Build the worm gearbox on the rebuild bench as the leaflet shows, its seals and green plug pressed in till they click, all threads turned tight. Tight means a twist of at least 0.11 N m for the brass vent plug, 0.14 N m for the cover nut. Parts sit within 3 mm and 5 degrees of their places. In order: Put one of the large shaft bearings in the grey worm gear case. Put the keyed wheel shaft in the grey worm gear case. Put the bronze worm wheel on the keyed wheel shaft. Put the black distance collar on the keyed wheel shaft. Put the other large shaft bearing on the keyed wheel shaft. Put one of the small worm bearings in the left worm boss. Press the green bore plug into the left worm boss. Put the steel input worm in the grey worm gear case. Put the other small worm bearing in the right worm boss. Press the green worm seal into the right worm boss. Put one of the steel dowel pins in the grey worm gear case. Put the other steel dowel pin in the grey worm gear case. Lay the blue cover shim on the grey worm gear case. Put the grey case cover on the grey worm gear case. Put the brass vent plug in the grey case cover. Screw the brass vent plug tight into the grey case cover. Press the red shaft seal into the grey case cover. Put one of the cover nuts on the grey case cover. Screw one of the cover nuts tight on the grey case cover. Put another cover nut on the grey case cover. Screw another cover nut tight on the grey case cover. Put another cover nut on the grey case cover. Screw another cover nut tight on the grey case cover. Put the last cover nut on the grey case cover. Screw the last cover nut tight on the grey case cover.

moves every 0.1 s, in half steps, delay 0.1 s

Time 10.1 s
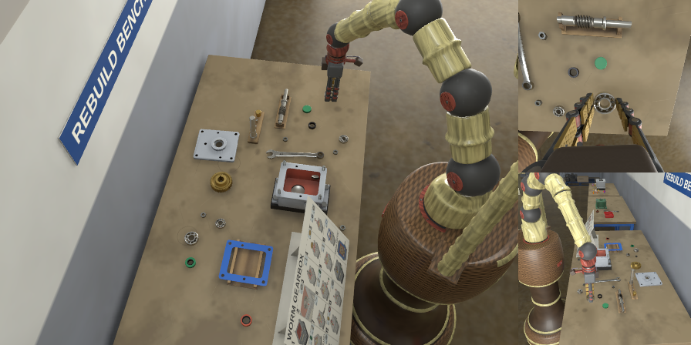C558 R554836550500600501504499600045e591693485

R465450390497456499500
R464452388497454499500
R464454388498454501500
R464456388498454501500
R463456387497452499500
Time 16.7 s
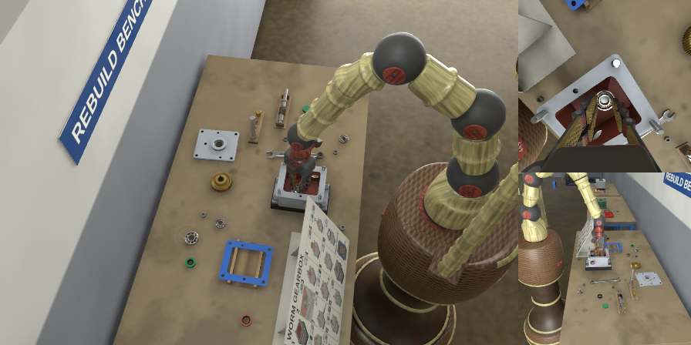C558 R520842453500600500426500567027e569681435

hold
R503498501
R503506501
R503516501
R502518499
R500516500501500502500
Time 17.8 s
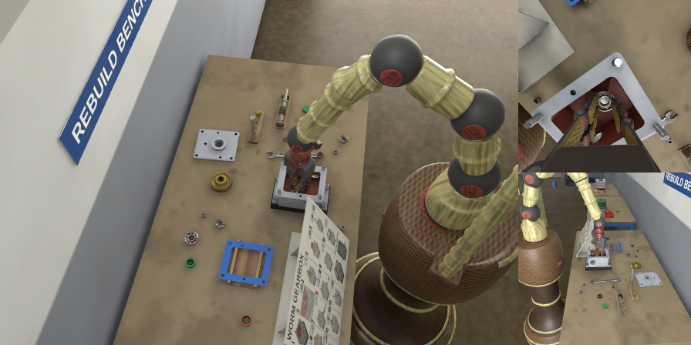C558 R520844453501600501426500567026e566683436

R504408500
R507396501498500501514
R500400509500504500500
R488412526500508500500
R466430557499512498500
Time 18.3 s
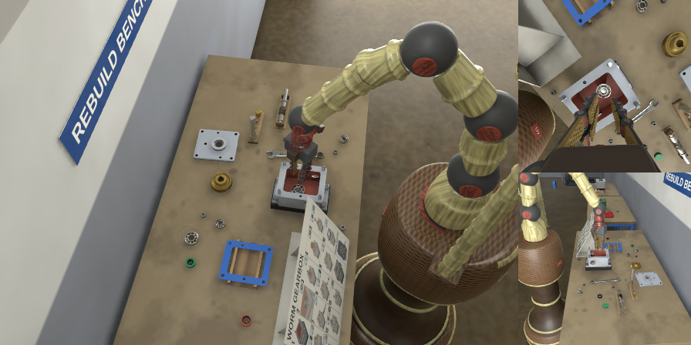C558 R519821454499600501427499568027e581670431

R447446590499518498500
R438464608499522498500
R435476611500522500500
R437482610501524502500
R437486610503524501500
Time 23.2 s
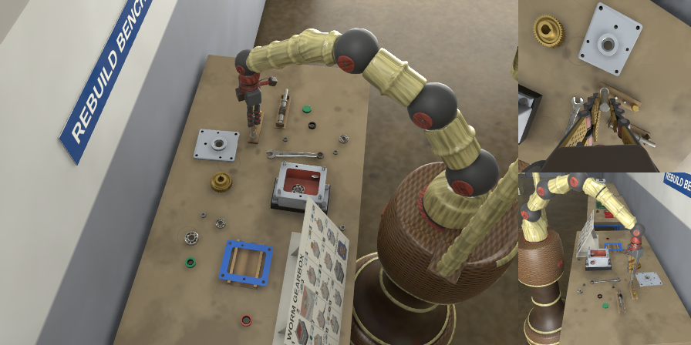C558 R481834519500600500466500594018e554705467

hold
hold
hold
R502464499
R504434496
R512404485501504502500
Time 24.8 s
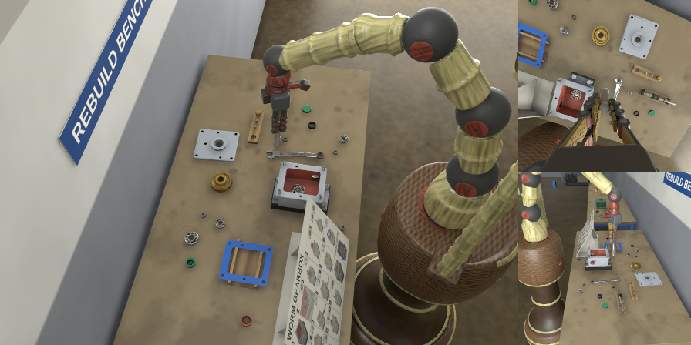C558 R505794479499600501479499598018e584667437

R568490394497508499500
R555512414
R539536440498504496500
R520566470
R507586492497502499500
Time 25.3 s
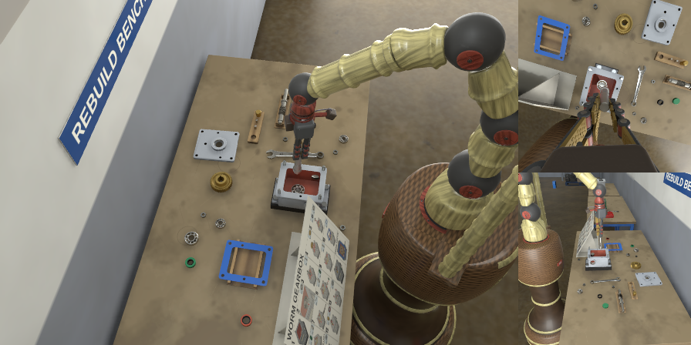C558 R520796454500600501486499599018e597661425

R503584501
R504566503
R506534499
hold
hold
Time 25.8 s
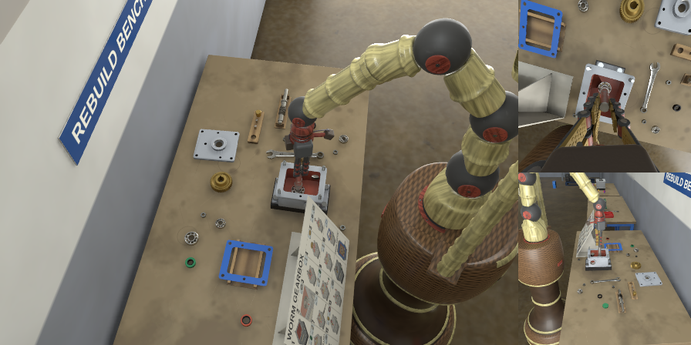C558 R520816453500600500486500599018e587667429

hold
hold
hold
R501498502
hold
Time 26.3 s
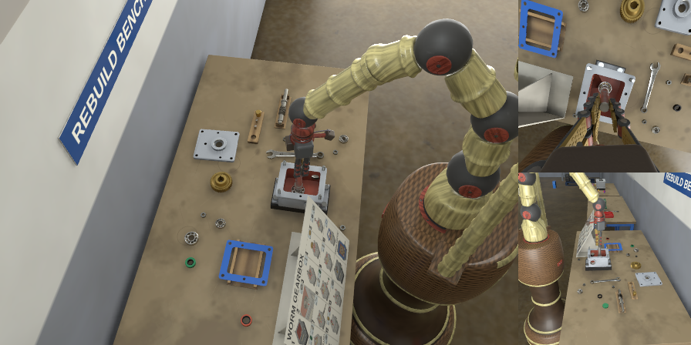C558 R520815453500600500486500599018e586667429

hold
hold
R504506503
R505516502501498502500
R505516502501488502500
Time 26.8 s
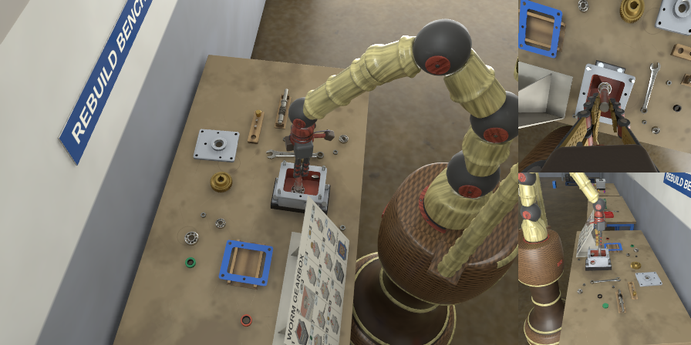C558 R520816453500600500486500599018e586668429

R503506501500476500500
R503500501500472500500
R503498501500472500500
R503498501500472500500
R503498501500472500500
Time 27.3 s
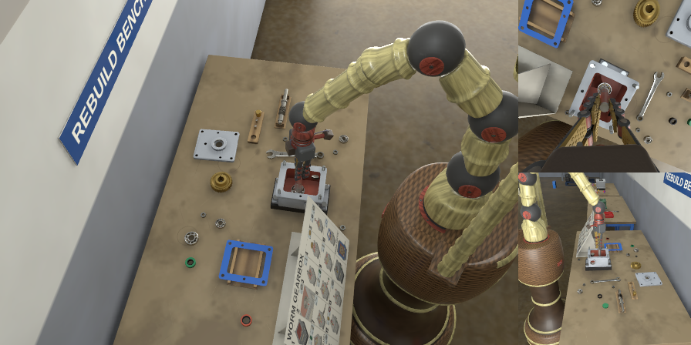C558 R520820453500600500467500594018e584669430

R503498501500472500500
R503498501500474500500
R503496501500482500500
R503496501
hold
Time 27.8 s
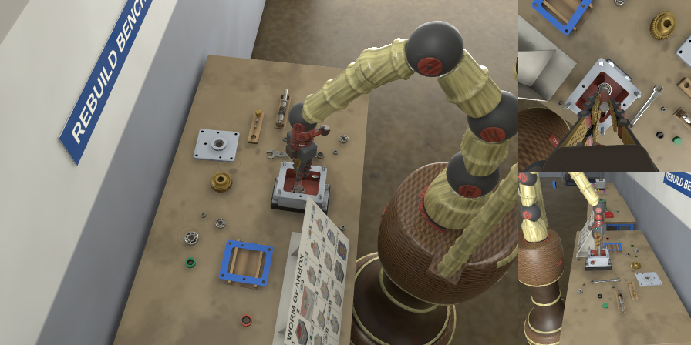C558 R520821454500600500446500584018e583670430

Re488494504
hold
R503494501
R503496501
R503504501
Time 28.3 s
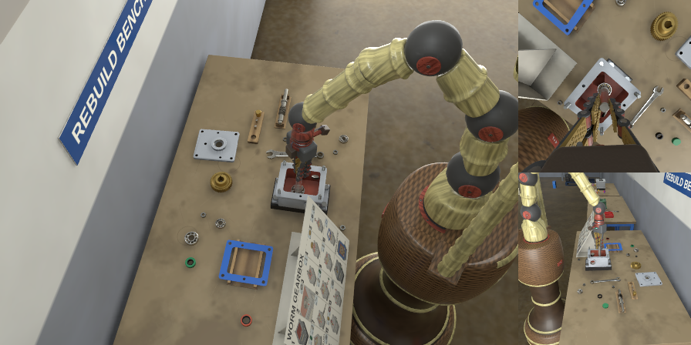C558 R520821454500600500446500584018e583669430

R504514500
R504510500
hold
hold
R505506502500500500510
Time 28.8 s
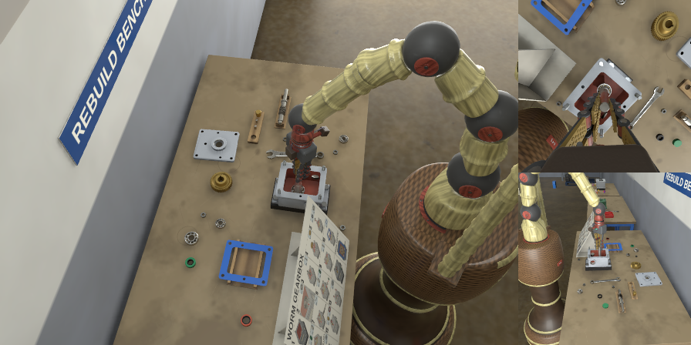C558 R520822454500600500446500584018e581670431

R505506502500500500509
hold
hold
hold
hold
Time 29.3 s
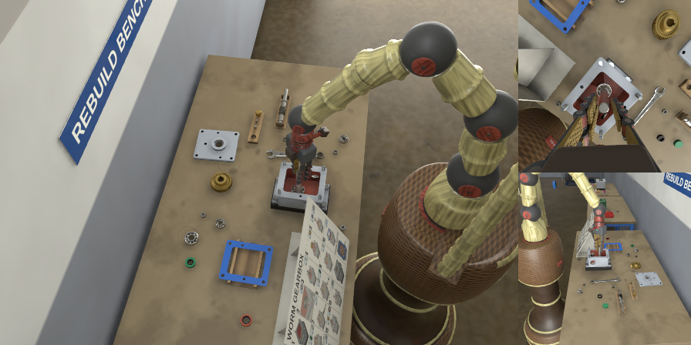C558 R520824454500600500446500584027e581671431

hold
hold
hold
R503470501
R502444499500500500530
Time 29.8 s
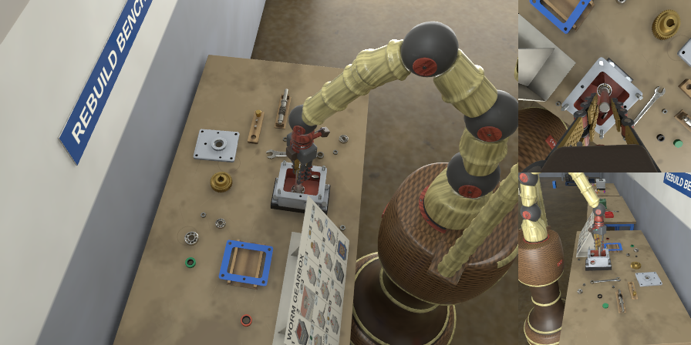C558 R520823454500600500446500584028e581671431

R494432501
R480438505
R446456514500502500500
R414478521
R395500526499502498500
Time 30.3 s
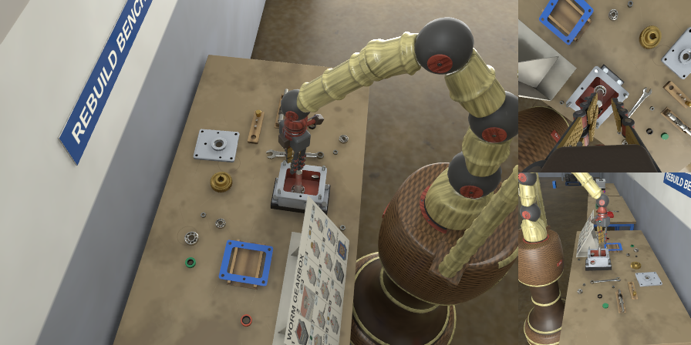C558 R512809455500600500446499584031e586666429

R388512527500502500500
R389520525
R393524523499502503500
R395532524
R395540526502502504500
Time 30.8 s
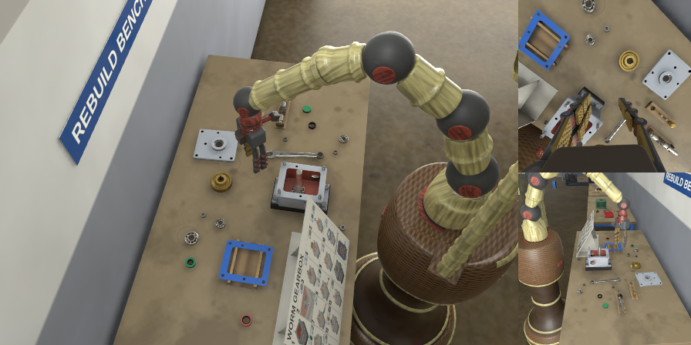C558 R481815463501600499448501585058e563680435

R398550525502504504500
R406560523
R422576519
R440586515500502504500
R464580509
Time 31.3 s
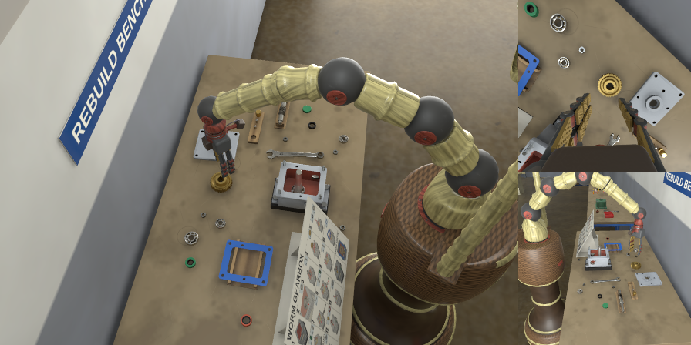C558 R455832469502600500449501586058e542703441

R485562505
R498532501502500504500
hold
hold
hold
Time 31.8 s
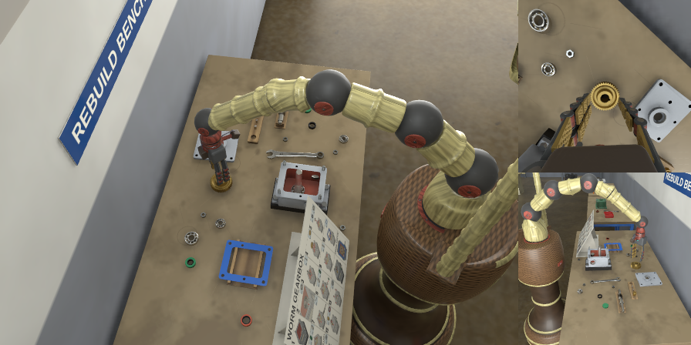C558 R452844470500600500450500587058e536714443

hold
hold
hold
hold
hold
R507514501500500500492
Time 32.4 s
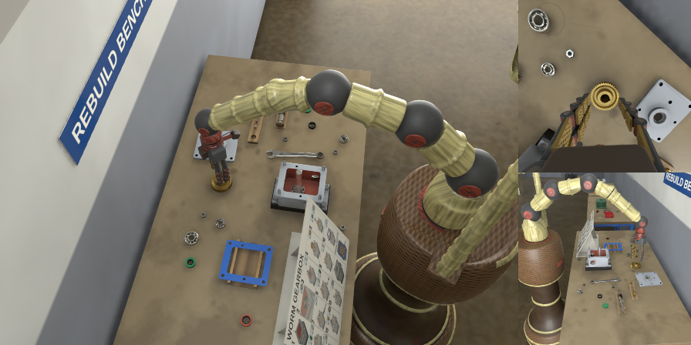C558 R452844470500600500450500587058e536714443

R509532504
R509536504
R504524503
R503520501
R504518500
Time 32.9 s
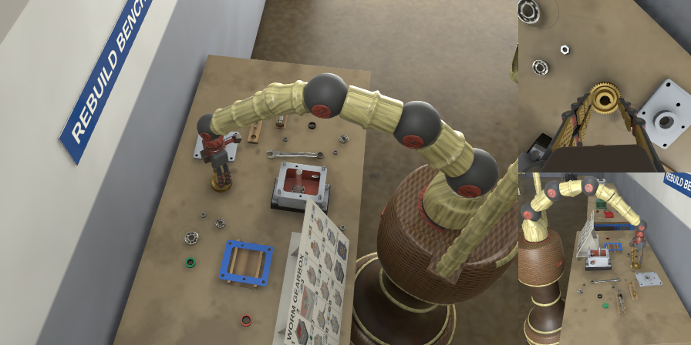C558 R452851470500600500450500587051e535718443

R503508501
hold
hold
R503496501500500500460
R503496501500500500460
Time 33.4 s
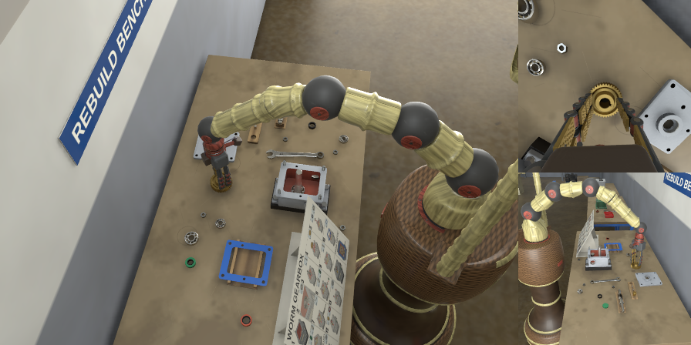C558 R453854470500600500450500587050e534720444

R503496501500500500460
hold
hold
R504496498500500500460
R504496498500500500461
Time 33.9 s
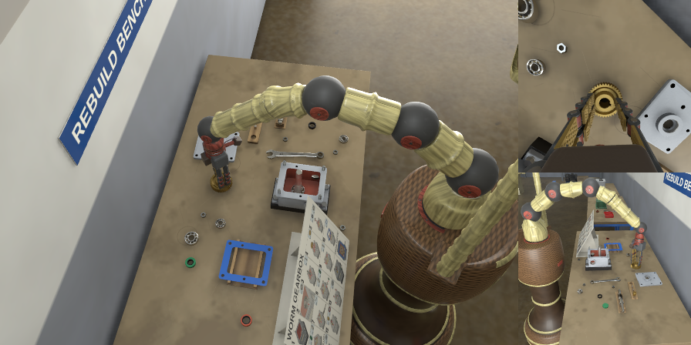C558 R453854470500600500450500587039e534720444

hold
hold
hold
hold
hold
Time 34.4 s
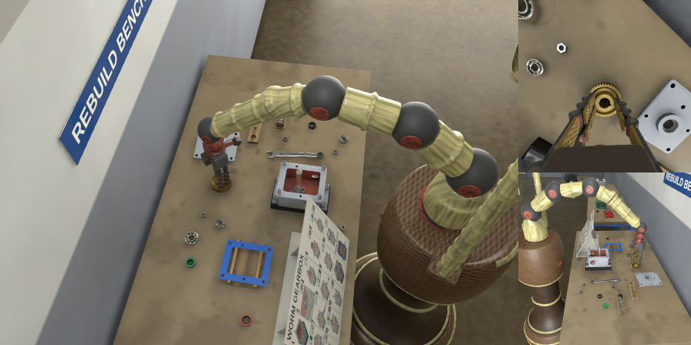C558 R453854470501600500450500587039e534720444

R506464499
R511428499499498503500
R525390496499496503500
R551376490500494500500
R572382484500492500500
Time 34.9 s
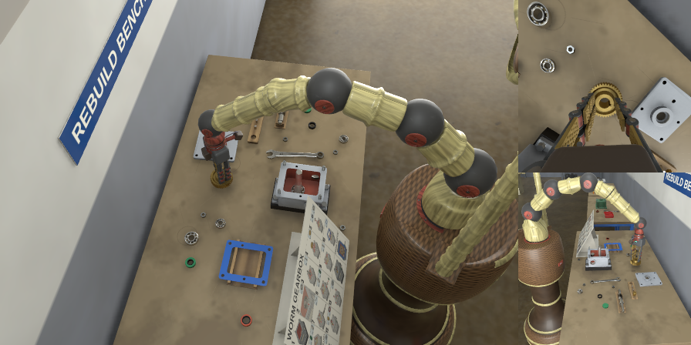C558 R455843469500600500449500586039e539710442

R587398481500490500500
R597414480499490498500
R603422477499490498500
R609430476499492498500
R613434475501492497500
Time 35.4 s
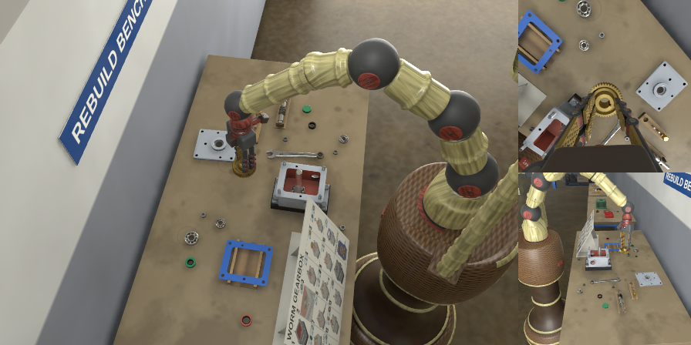C558 R478818464499600500442499581039e560684436

R614438474501490497500
R616444473499490498500
R615458475499492498500
R607472477499494498500
R580500482498494496500
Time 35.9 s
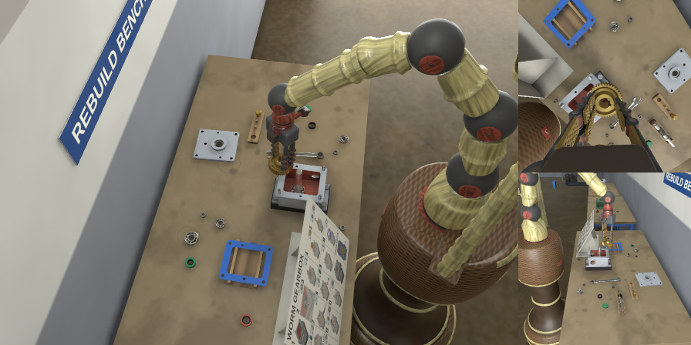C558 R508804456499600501435499576039e586666428

R548520489
R519518497
R505502502500500500500
hold
Re488496504
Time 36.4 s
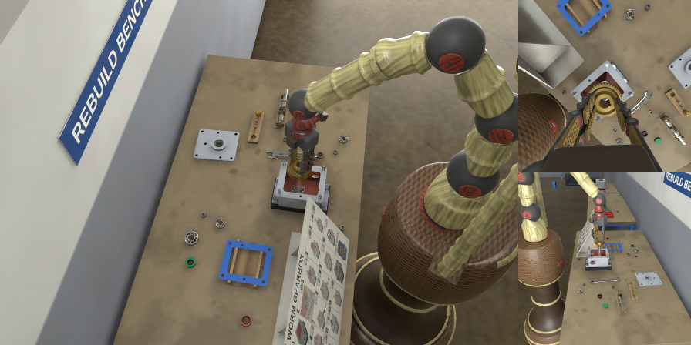C558 R519807453500600500433500574039e591664427

hold
hold
R500504500
R501514502
R503512501500510500500
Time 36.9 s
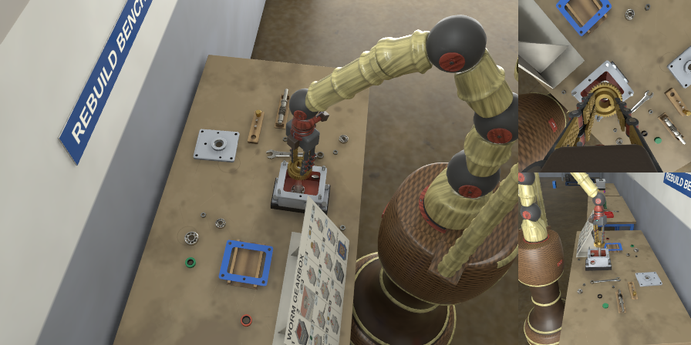C558 R520808453500600500433500574039e591664427

R503504501500518500500
R504498500500522500500
R504496500501524502500
R504496500501522502500
R504496500500522500500
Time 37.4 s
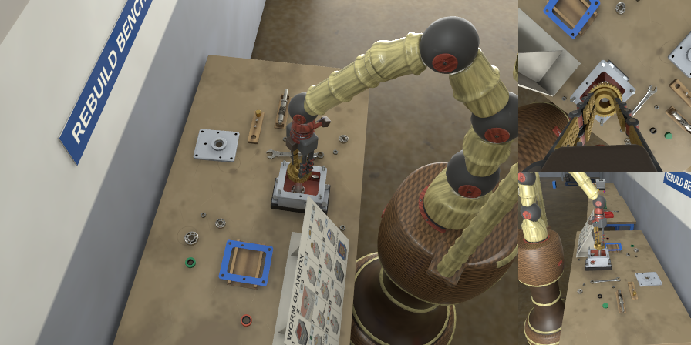C558 R520811453500600500446500584039e589665428

R503498501500522500500
R501498502498522501500
R503496501498514501500
R503492501500504500500
hold
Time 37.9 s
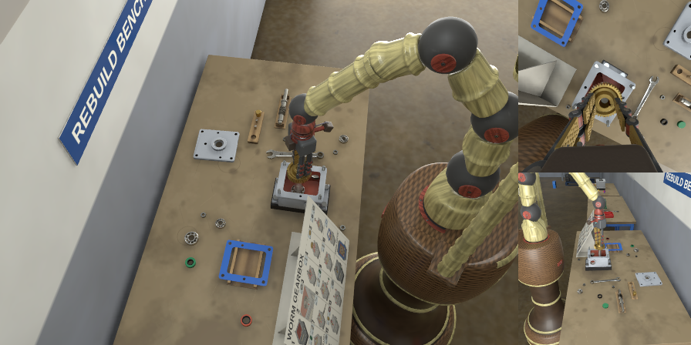C558 R520812453500600500462500593039e588666428

hold
R504516500
R503540501
R503554501
R501550502
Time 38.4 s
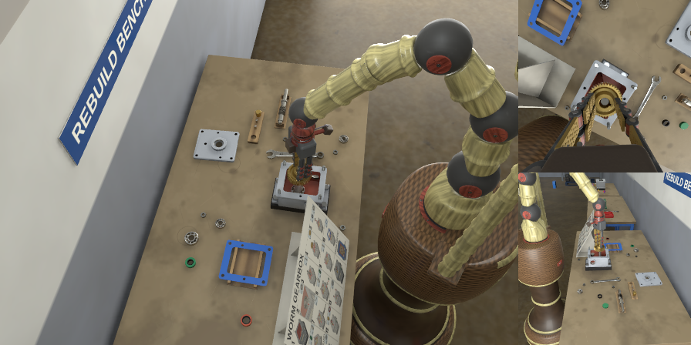C558 R520817453500600500462500593039e585668429

R504546500
R506536499
R504520500
R503506501
R503502501
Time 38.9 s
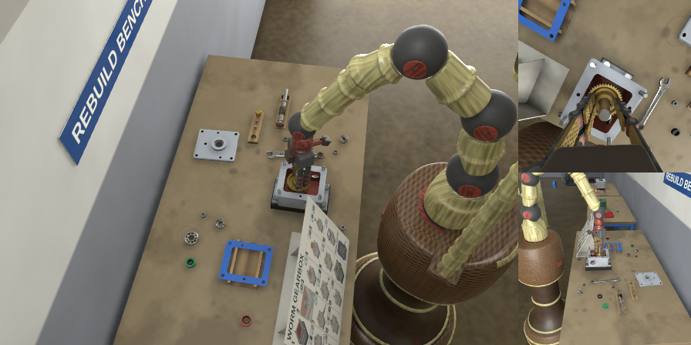C558 R520830453500600500462500593039e577674432

R503500501
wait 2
R503492501
hold
R503494501
R503506501
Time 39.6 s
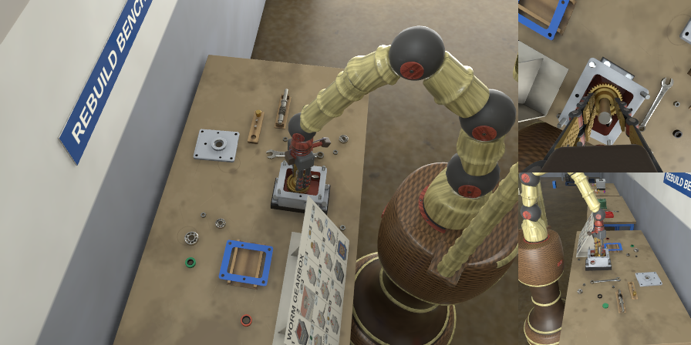C558 R520831453500600500462500593039e576675433

R503516501
R503518501
R503512501
R504504500
hold
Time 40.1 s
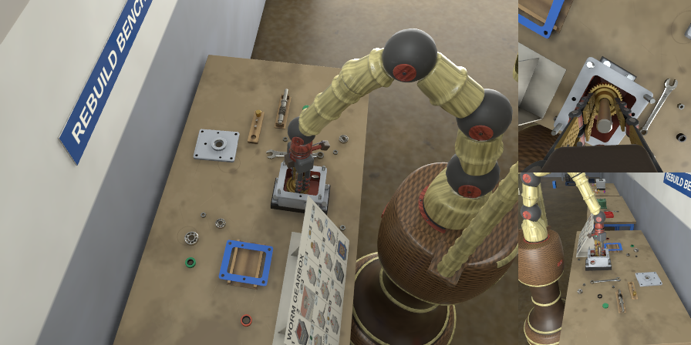C558 R520836453500600500462500593039e573677434

R504502500
hold
R504506500500500500510
R504506500500500500508
hold
hold
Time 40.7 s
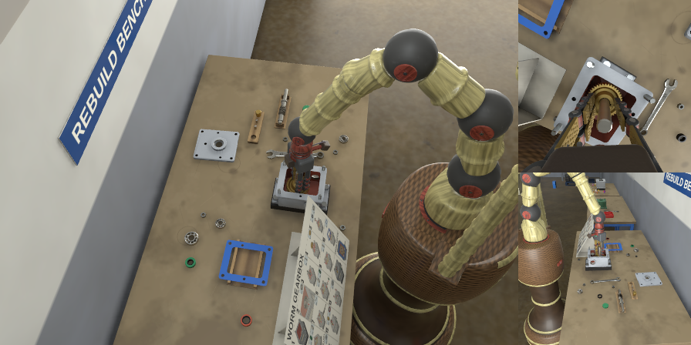C558 R520836453500600500462500593040e573677434

hold
hold
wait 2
R504468500
R504434498
R504410498
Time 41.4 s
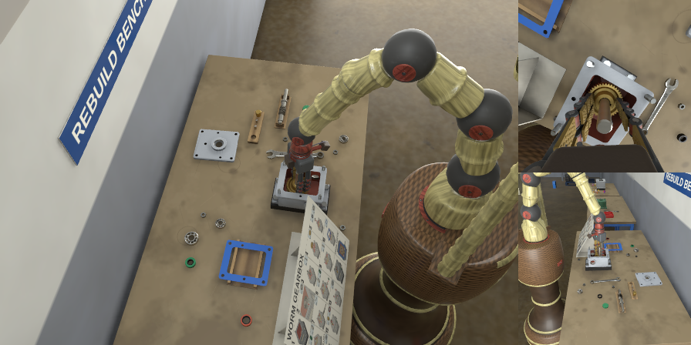C558 R520835453500600500462500593047e574676433

R507408501500500500503
R505414506
R505426518
R511450548499502498500
R519474582
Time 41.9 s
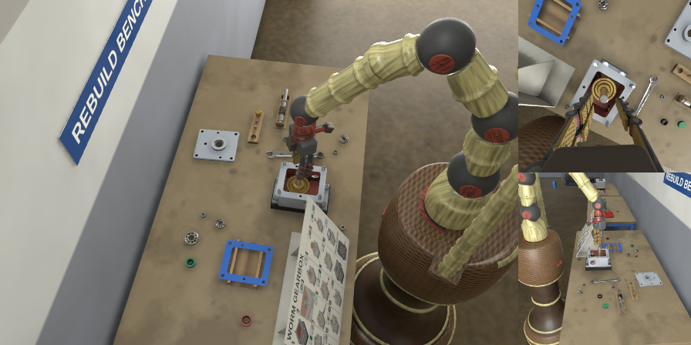C558 R520812455499600500462499593049e588666429

R525498606
R526512614
R526522614502502499500
R526526614
R525530613
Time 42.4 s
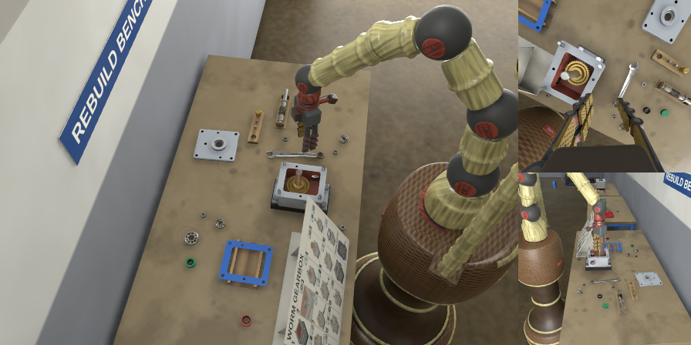C558 R526812482500600499464501593050e588668441

R525534613503502501500
R527542612
R526548610
R524556605
R522564597503502501500
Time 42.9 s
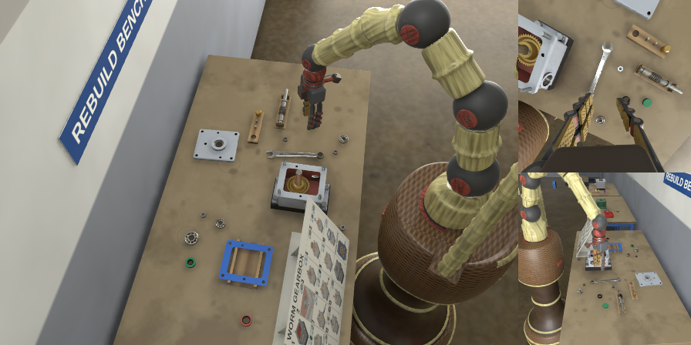C558 R533823512500600499465501594050e584678460

R519578582
R514588567
R509582540
R505564518504502500500
R503534501
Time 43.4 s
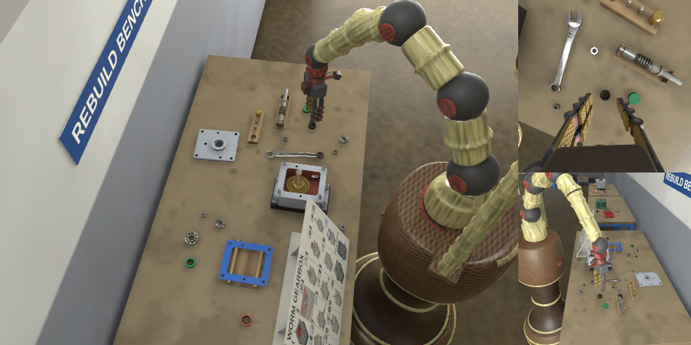C558 R537845533500600498466501594050e580695478

hold
R501496497
hold
hold
hold
